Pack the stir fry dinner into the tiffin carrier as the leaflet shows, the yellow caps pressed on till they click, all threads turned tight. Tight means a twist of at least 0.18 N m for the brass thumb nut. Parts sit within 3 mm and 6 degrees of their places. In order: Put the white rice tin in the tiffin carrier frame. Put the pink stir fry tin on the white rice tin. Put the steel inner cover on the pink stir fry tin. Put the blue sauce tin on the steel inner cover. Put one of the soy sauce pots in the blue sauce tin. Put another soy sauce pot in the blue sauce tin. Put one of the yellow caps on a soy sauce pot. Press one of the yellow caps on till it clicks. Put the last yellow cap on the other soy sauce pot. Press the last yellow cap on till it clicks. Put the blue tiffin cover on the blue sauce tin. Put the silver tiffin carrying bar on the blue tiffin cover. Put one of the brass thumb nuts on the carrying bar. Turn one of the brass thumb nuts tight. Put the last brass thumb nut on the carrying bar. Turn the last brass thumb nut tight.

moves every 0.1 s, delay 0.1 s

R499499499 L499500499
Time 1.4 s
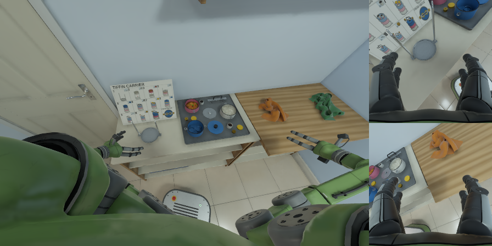C556 R657645322497563578594529480126t518426647i518574647m482574647r482426647e588617246 L425658324539568562577513438126t518574647i518426647m482426647r482574647e466629247

B501499504
B504496513
B507492526
B511489539
B514486550
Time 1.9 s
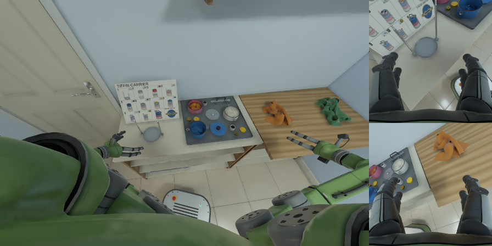C555 R658645322497562578594529480126t518426647i518574647m482574647r482426647e588617245 L426658324539568562577513438126t518574647i518426647m482426647r482574647e467629248

B517483559
B519481567
B521479573
B522479575
B522479576
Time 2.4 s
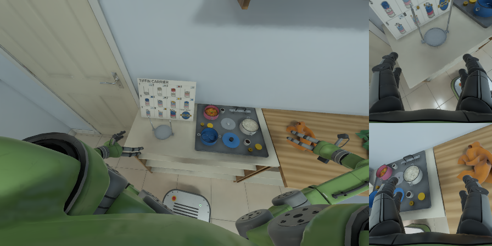C555 R657645322497563578594529480126t518426647i518574647m482574647r482426647e587617243 L425658324539568562577513438126t518574647i518426647m482426647r482574647e465629248

B521480574
B520480570
B518482563
B515484555
B513487545
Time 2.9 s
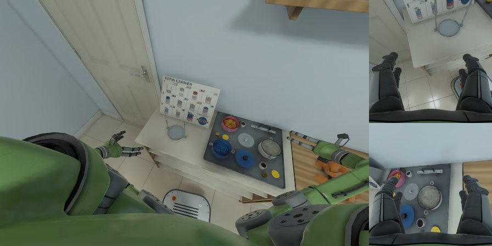C556 R657645322497563578594529480126t518426647i518574647m482574647r482426647e587617246 L425658324539568562577513438126t518574647i518426647m482426647r482574647e466629247

B509491533
B505495520
hold
hold
hold
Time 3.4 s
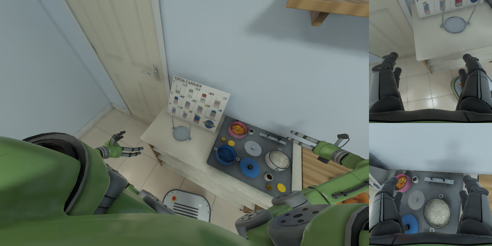C556 R657645321497563578594529480126t518426647i518574647m482574647r482426647e587617246 L425658324539568562577513438126t518574647i518426647m482426647r482574647e466629247

hold
hold
hold
hold
hold
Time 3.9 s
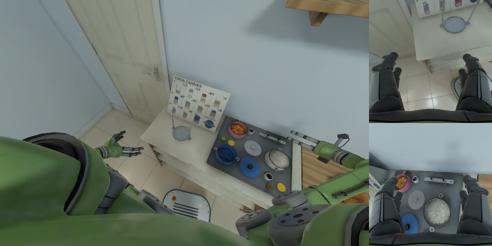C556 R657645322497563578594529480126t518426647i518574647m482574647r482426647e588617246 L425658324539568562577513438126t518574647i518426647m482426647r482574647e466629247

hold
L499501499
R499505499e500506500 L499506499e500506500
R499513499e500514500 L499513499e500514500
R499519500e500520500 L499519499e500520500
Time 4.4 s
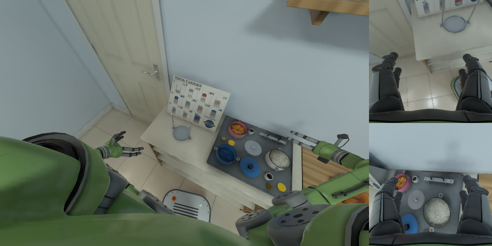C555 R657646322497563578594529480126t518426647i518574647m482574647r482426647e588616246 L425658324539568562577513438126t518574647i518426647m482426647r482574647e466629247

R499518500e500520500 L499519500e500520500
R499514499e500516500 L499515500e500516500
hold
R499500499
hold
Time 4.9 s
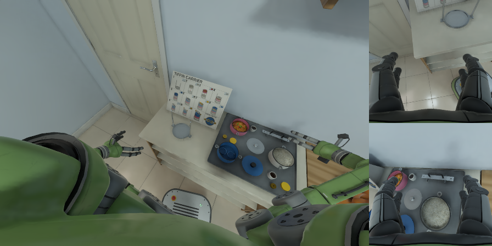C556 R657645322497563578594529480126t518426647i518574647m482574647r482426647e588617246 L425658324539568562577513438126t518574647i518426647m482426647r482574647e466629247

hold
hold
R497505497492496495500t500501501i500499501m500499501r500501501
R495510494484492491500t500510503i500486504m500486504r500514504
R493513492480489489500t500502500i500498500m500498500r500502500
R492515492478487488500t500507502i500489503m500489503r500511503
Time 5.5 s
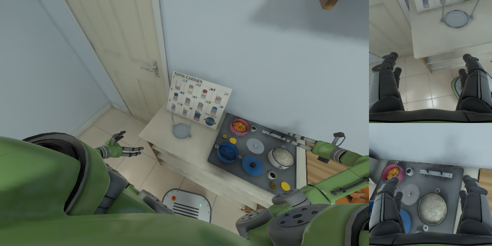C555 R656649320497574567597518485120t518432649i518567649m482567649r482433649e588616249 L425658324539568562577513438126t518574647i518426647m482426647r482574647e466629247

R492515492477485489500t500519503i500471503m500471503r500529503
R492515492477485491500t500501500i500498500m500498500r500501500
R492516492477484492500t500507500i500489500m500489500r500511500
R493516492477484493500t500486496i500521495m500521495r500480495
R493516493477484495500i500516496m500516496
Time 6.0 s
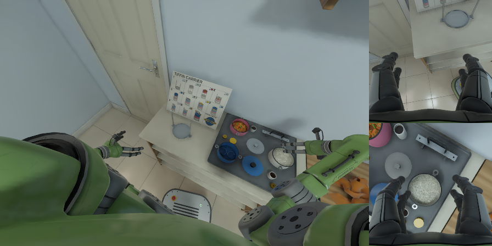C556 R652659315498595530599498510097t518441650i518553651m482553651r482446651e589613257 L425658324539568562577513438126t518574647i518426647m482426647r482574647e466629247

R493514494479485496500
R494511495484489498500
R495507496490493499500
R497503497495496499500
hold
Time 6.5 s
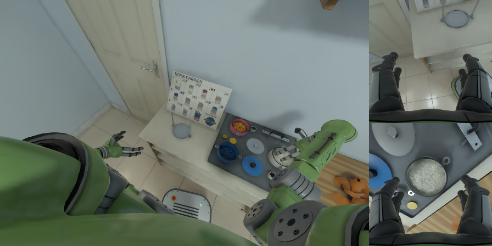C556 R650665311500600502595500531125t518429647i518570647m482570647r482430647e590611263 L425658324539568562577513438126t518574647i518426647m482426647r482574647e466629247

hold
hold
hold
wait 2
R498499499
hold
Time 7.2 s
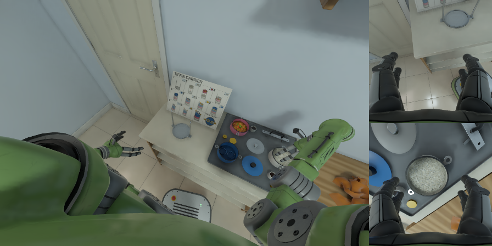C556 R650665311500600500595500532126t518429647i518570647m482570647r482430647e590611263 L425658324539568562577513438126t518574647i518426647m482426647r482574647e466629247

hold
hold
R496510497500501500500
R492521496499503500500
R493526497
R497524499
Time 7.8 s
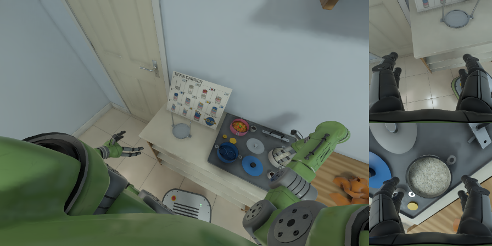C556 R648671310500600499596500529126t518429647i518570647m482570647r482430647e588615262 L425658324539568562577513438126t518574647i518426647m482426647r482574647e466629247

R498519499
R499514499
R499511499501500500500
R499509499
R499505499
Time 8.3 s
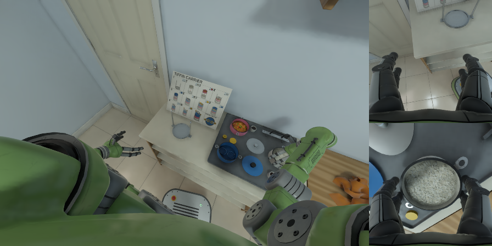C556 R647680310500600500596500529126t518429647i518570647m482570647r482430647e588617262 L425658324539568562577513438126t518574647i518426647m482426647r482574647e466629247

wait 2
Rt500503500i500498500m500498500r500502500
Rt500505500i500496500m500496500r500504500
Rt500505500
Rt500504500i500496500m500496500r500504500
Ri500496500m500496500r500504500
Rt500502500i500499500m500501500
Rt500502500i500502500r500504500
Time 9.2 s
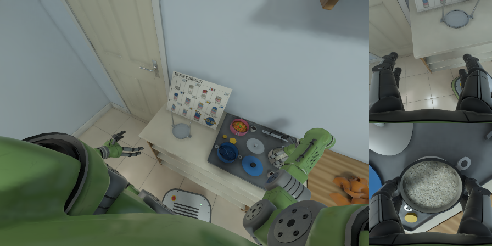C556 R647682310500600500596500529114t518436647i518565647m482566647r482436647e587618262 L425658324539568562577513438126t518574647i518426647m482426647r482574647e466629247

Rt500501500i500500499m500499500r500499500
Rt500507501i500484502m500484502r500513502
Rt500517502i500469503m500469503r500528502
Rt500526502i500460501m500460501r500540500
Ri500462501
L499500499
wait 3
R499486499
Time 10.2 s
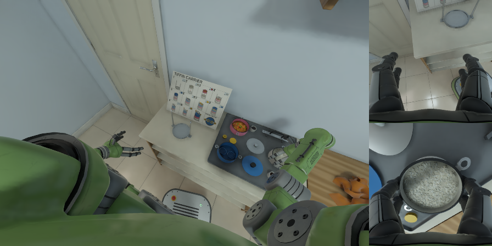C556 R647682310500600500596500529109t519438647i518563647m482563647r482439647e587618262 L425658324539568562577513438126t518574647i518426647m482426647r482574647e466629247

R498473499500500500500e500495501
R495468502500498500500
R488472505500495500500
R478477510500492500500
R468481514500488500500
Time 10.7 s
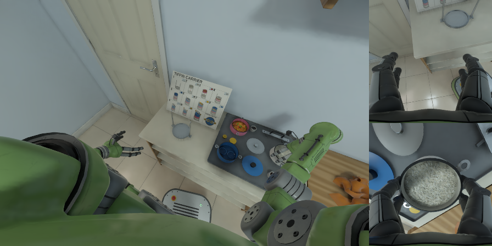C556 R642669312500600500593500536108t519439648i518563647m482563647r482439647e584615262 L425657324538568562577513438126t518574647i518426647m482426647r482574647e466629247

R459483517500484500500
R453483520500482500500
R450484522500481500500
R449484521500481501500
R450484521500481501500e482497504
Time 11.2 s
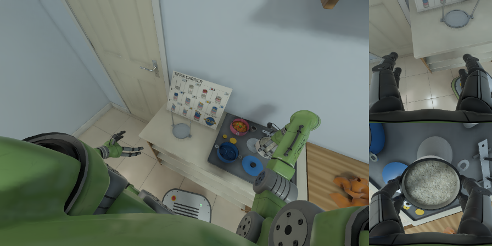C556 R620663322500600500579500562108t519439648i518563647m482563647r482439647e575614262 L425657324539568562577513438126t518574647i518426647m482426647r482574647e466629247

R450483521500481501500e484497505
R450484521500481501500
R450483522500481501500
R450484521500481500500
R450483522501481500500
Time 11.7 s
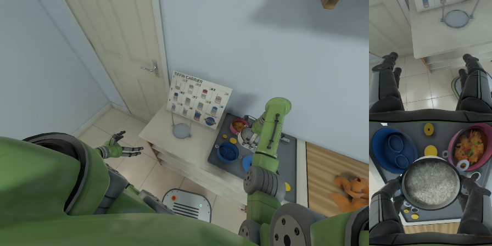C556 R591654334501600499549500587108t519439648i518563647m482563647r482439647e564611265 L425658324539568562577513438126t518574647i518426647m482426647r482574647e466629247

R449484522501481501500
R450484521500481501500
R451484520500481501500
R450484521500481501500
R451484521500481501500
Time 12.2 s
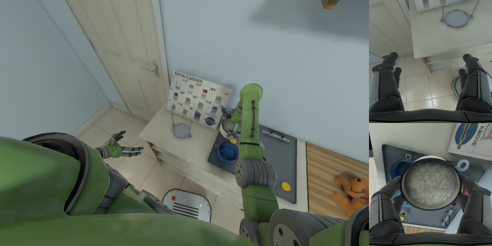C556 R564647346500600499515501599108t519439648i518563647m482563647r482439647e556605273 L425658324539568562577513438126t518574647i518426647m482426647r482574647e466629247

R451484520501481501500e483484519
R451484520501481501500e482484520
R451484520501481500500t498524501i501462501m501462501r501539500e481486522
R452485519501481500500i501462501m501462501r501539500e479486523
R452484519501482501500i501462501m501462501r501539500
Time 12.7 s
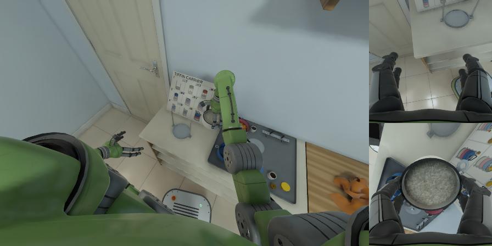C556 R540641357501600499483501598108t519439648i518563647m482563647r482439647e548599282 L425658324539568562577513438126t518574647i518426647m482426647r482574647e467629247

R457485517501484501500i501462501m501462501r501539500
R464487515501486501500i501462501m501462501r501539500
R469489513501488501500i501462501m501462501r501539500
R471489512501489501500i501462501m501462501r501539500
R471489511501488500500i501462501m501462501r501539500
